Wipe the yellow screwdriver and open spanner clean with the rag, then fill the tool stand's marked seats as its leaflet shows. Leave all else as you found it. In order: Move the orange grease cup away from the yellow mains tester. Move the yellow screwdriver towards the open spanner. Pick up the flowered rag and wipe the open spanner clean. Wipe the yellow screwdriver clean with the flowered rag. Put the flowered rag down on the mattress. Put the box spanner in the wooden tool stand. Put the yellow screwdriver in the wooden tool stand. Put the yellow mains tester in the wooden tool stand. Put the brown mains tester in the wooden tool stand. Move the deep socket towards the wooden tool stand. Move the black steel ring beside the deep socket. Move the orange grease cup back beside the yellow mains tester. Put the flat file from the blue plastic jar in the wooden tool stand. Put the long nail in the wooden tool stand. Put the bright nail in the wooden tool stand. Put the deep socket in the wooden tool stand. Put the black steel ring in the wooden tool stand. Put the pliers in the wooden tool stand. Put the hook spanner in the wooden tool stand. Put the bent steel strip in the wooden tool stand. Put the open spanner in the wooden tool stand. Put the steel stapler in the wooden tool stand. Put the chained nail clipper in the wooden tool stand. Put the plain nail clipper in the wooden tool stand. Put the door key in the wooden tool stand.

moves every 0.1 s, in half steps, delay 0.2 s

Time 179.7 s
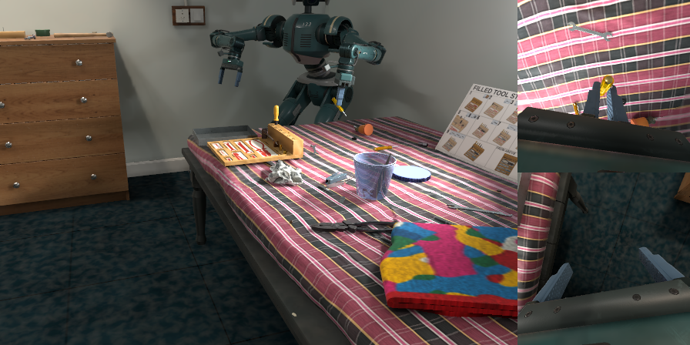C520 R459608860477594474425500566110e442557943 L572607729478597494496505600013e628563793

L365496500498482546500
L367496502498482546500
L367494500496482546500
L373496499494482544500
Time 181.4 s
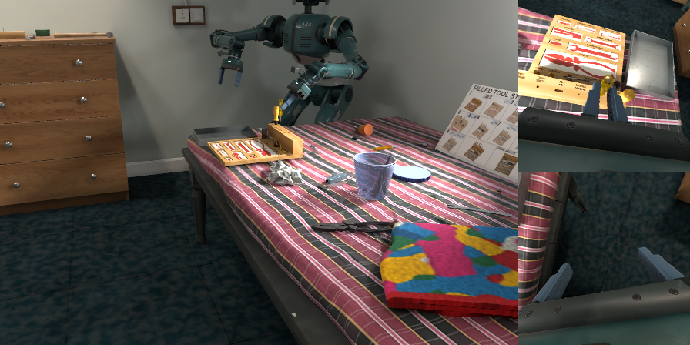C520 R459608860477594474425500566110e442557943 L520610729430568478469500595013e612579795

hold
hold
hold
L500504502
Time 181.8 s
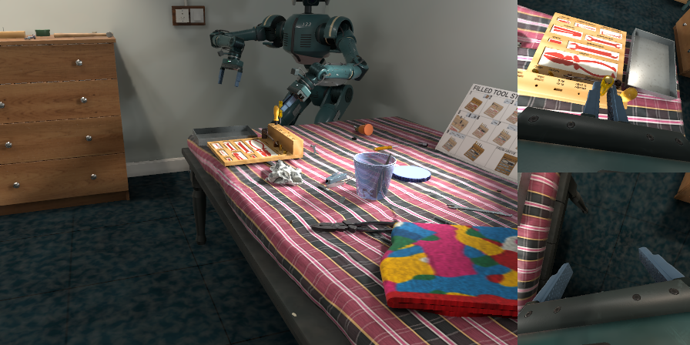C520 R459608860477594474425500566110e442557943 L520612729430568478469500595013e611579795

L500510502
L500512500
L500512500
L500510500
L500510500
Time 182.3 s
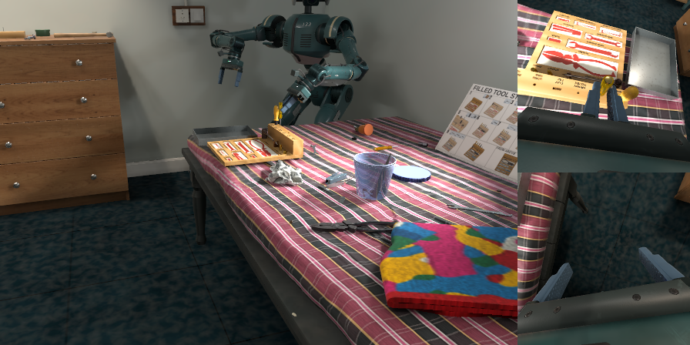C520 R459608860477594474425500566110e442557943 L520614729430568478469500595013e611580795

L500510500
L500512500
L500512500
L500512500
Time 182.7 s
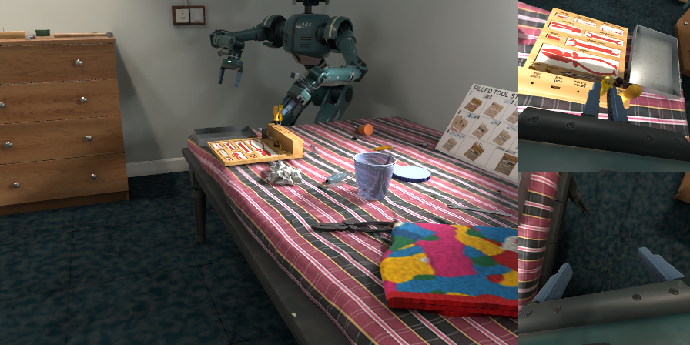C520 R459608860477594474425500566110e442557943 L520616729430568478469500595013e611581796

L500510500
L500510500
L500512500
L500512500
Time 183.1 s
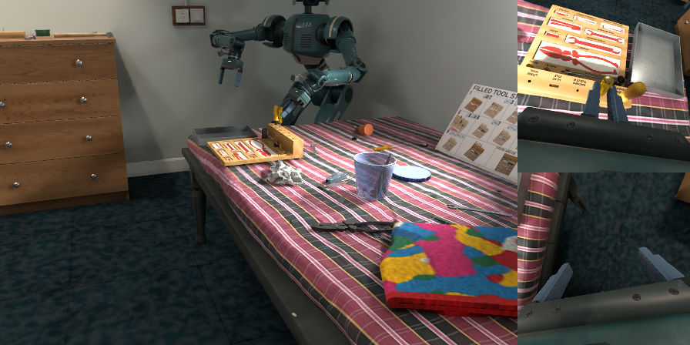C520 R459608860477594474425500566110e442557943 L520619729430568478469500595013e610582796

L500512500
L500510500
L500510500
L500510500
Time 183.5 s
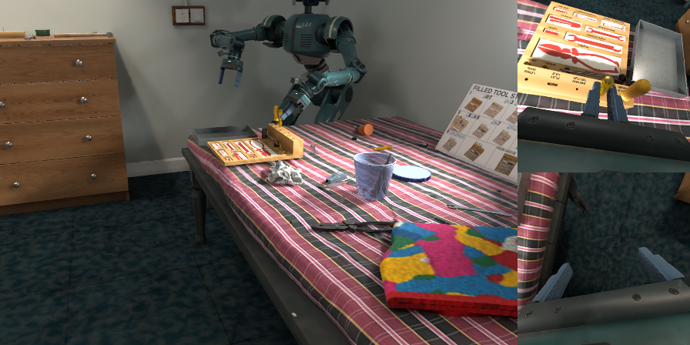C520 R459608860477594474425500566110e442557943 L520621729430568478469500595013e610583797

L500510500
L500500500
hold
hold
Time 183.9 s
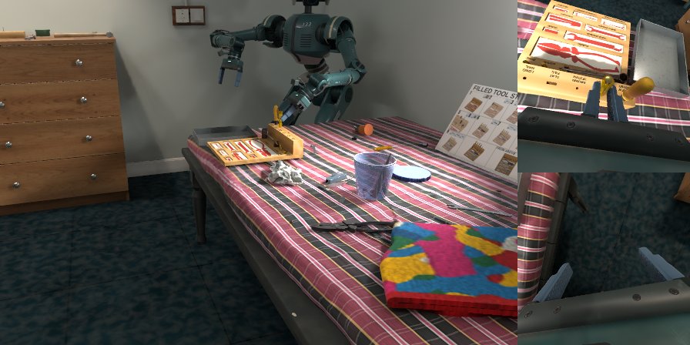C520 R459608860477594474425500566110e442557943 L520622729430568478469500595013e610583797

hold
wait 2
L500500500500500500512
hold
hold
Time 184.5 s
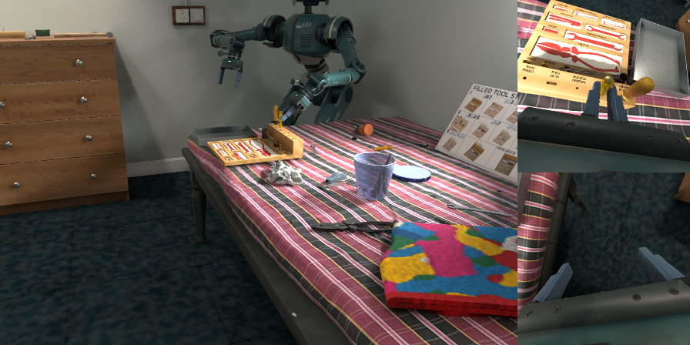C520 R459608860477594474425500566110e442557943 L520622729430568478469500595013e610583797

hold
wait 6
L516478504
L531454508
L545442508500498500500
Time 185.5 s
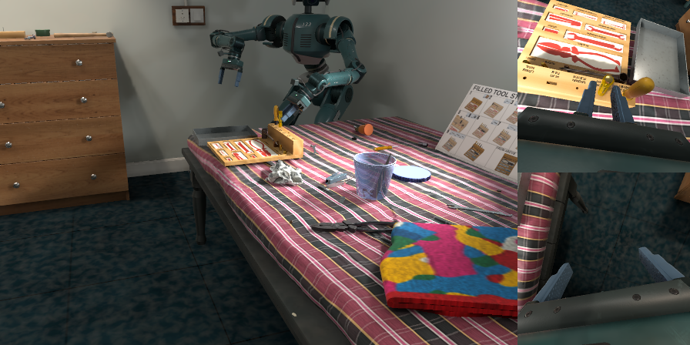C520 R459608860477594474425500566110e442557943 L520622729430568478469500595025e610583797

L556450506500494500506
L581478495502488498500
L603512488503484496510
L613526485503482496500
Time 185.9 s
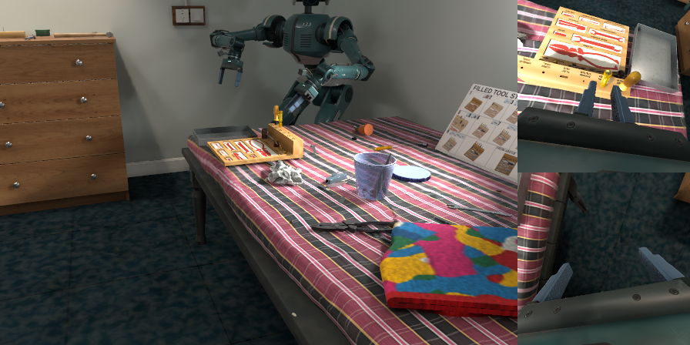C520 R459608860477594474425500566110e442557943 L532611731431568475466500594030e625579798

L615528485502482498505
L615528485502482498500
L613528485503482496505
L613528483503482496500e558458522
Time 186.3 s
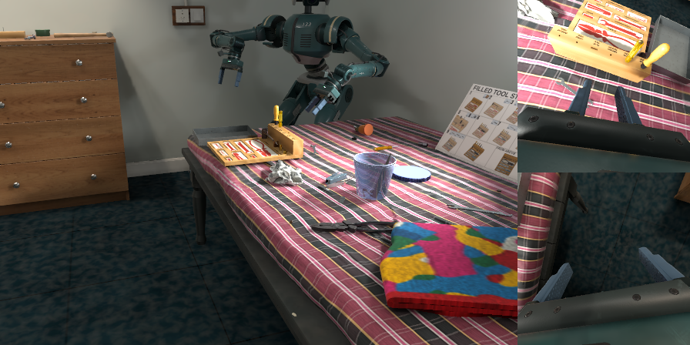C520 R459608860477594474425500566110e442557943 L557616728437570467453499588040e643574804

L615528483503482496505
L617530486503480496500
L615530485503480496504
L613528485501482496500
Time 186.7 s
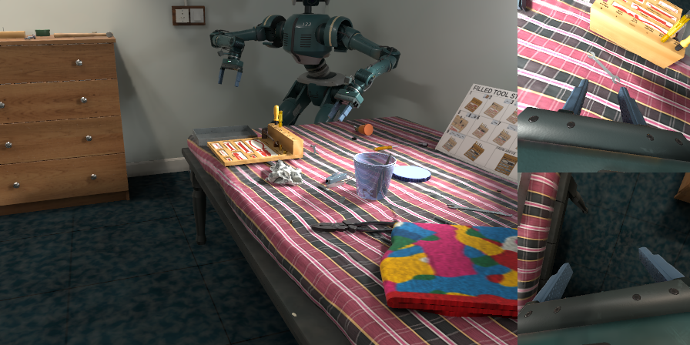C520 R459608860477594474425500566110e442557943 L582623724444572460441499581050e654565809

L615528483501482496505
L617528486503482496500
L615528485503480496505
L615528485503480496500
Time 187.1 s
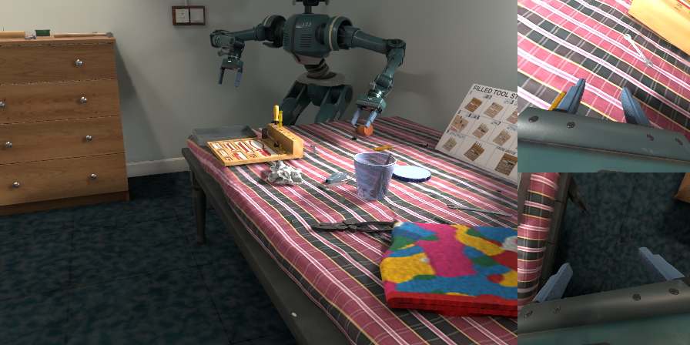C520 R459608860477594474425500566110e442557943 L608629721452574453430499571059e659557811

L607526486503482496500
L568518493e501506504
L522508499500496498500
hold
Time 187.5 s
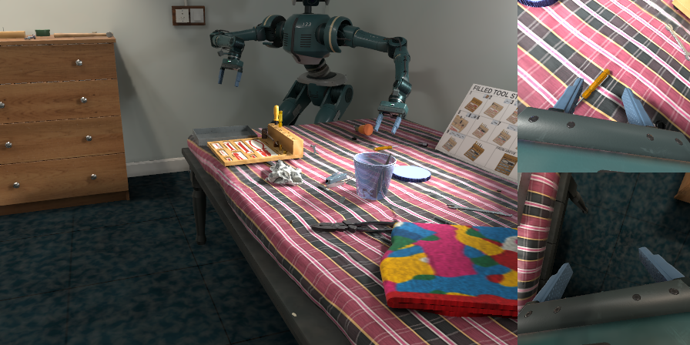C520 R459608860477594474425500566110e442557943 L632635718460576449421500561064e661558813

hold
L495518495500500500485
L489534490500500500476
L485540488
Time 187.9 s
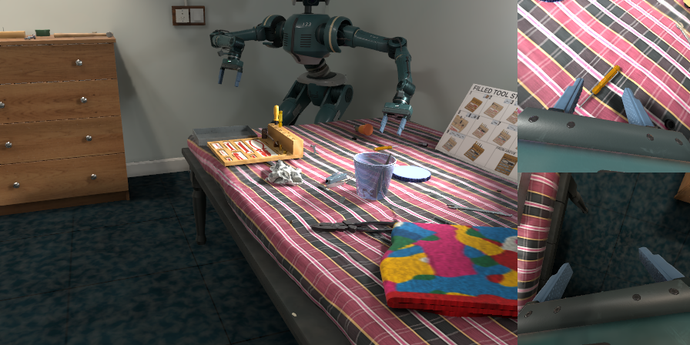C520 R459608860477594474425500566110e442557943 L633635718461576448421501561063e660560813

L485532488
L487526488
L491522489
L491520489
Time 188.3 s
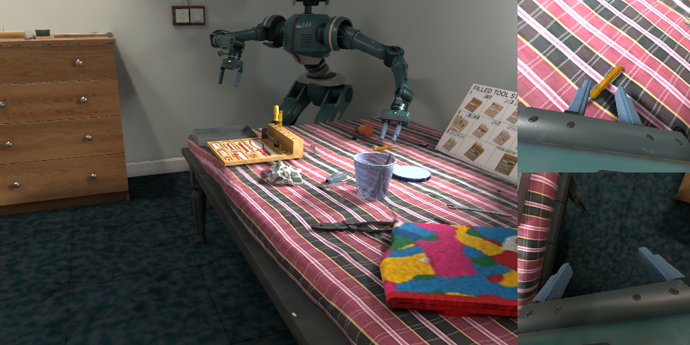C520 R459608860477594474425500566110e442557943 L630643716461576449421500561040e655570812

L491518489
L495510493
hold
L500500500
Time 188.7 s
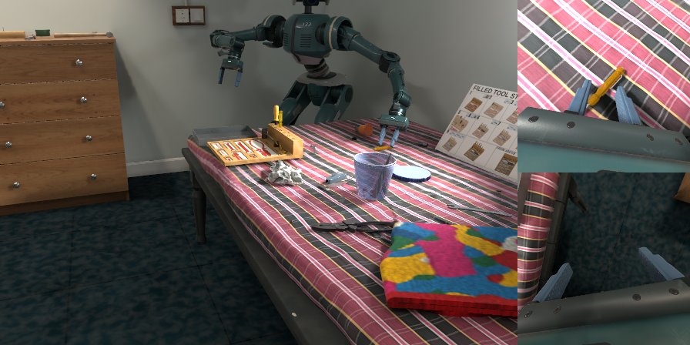C520 R459608860477594474425500566110e442557943 L628647713461576449421500561040e652574810

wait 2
L500504500
L500510500
L498512500
L500510500
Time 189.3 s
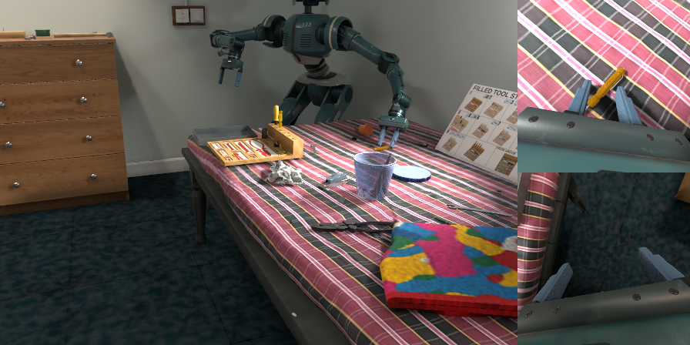C520 R459608860477594474425500566110e442557943 L628648713461576449421501561040e651576810

L502512500
L500500500
hold
hold
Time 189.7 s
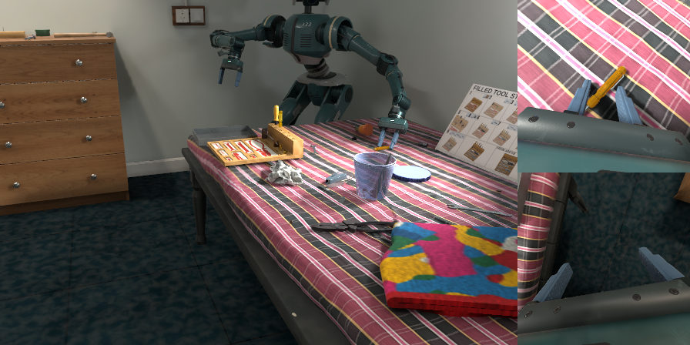C520 R459608860477594474425500566110e442557943 L627649713461576448421500561041e650577810

hold
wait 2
L502500500
L502502500500500500460
hold
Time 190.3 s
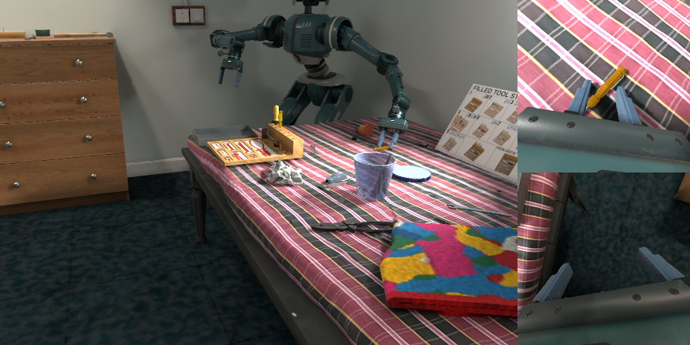C520 R459608860477594474425500566110e442557943 L627649713461576449421500561040e650576810

hold
hold
hold
hold
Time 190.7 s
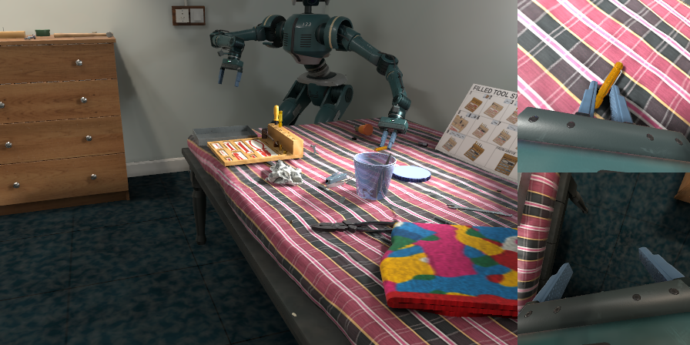C520 R459608860477594474425500566110e442557943 L627649713461576449421500561014e650577810

hold
hold
L500470498
L496440501502504500500
L476426513502518500500
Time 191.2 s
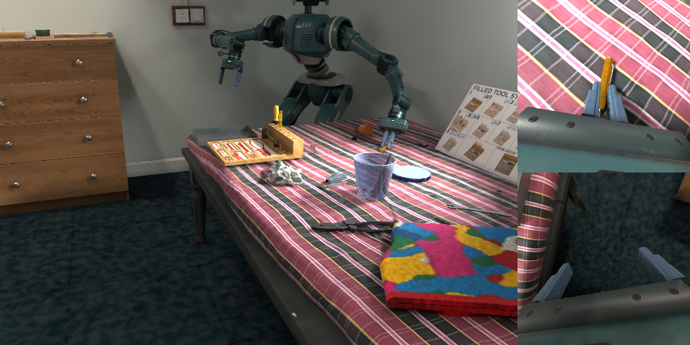C520 R459608860477594474425500566110e442557943 L628647713461576449421500561012e651575810

L456432528500532500500
L442444541500544500500
L431458549500552500500
L424478554500556500500
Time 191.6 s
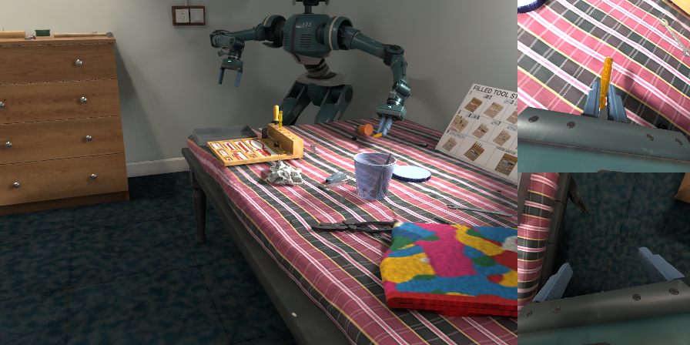C520 R459608860477594474425500566110e442557943 L620633719451577458435500576012e657564811

L420490558502556502500e489510492
L419496560502556502500
L421498560500556500500
L421500560500554500500
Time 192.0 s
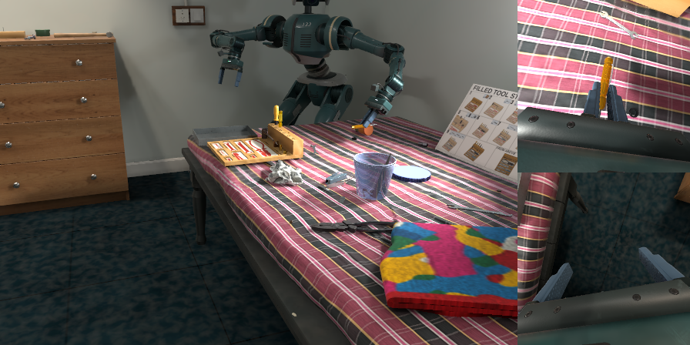C520 R459608860477594474425500566110e442557943 L604629729439577479467500595012e657564810

L423502560500554500500
L427510561500554500500
L430518557500554500500
L434532554502554500500
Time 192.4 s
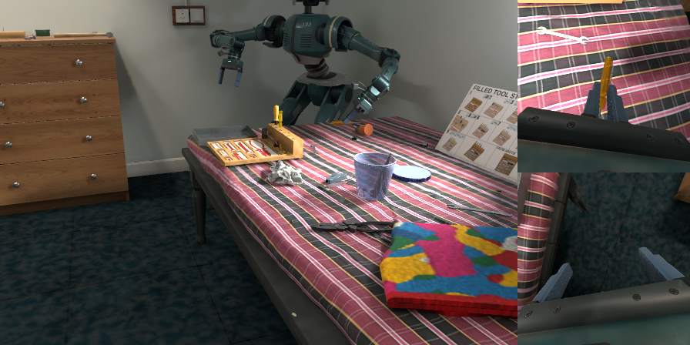C520 R459608860477594474425500566110e442557943 L587630743436577506509500600012e651570808

L443546549502552500500
L461558533500536500500
L479562519500518500500
L493552507500508500500
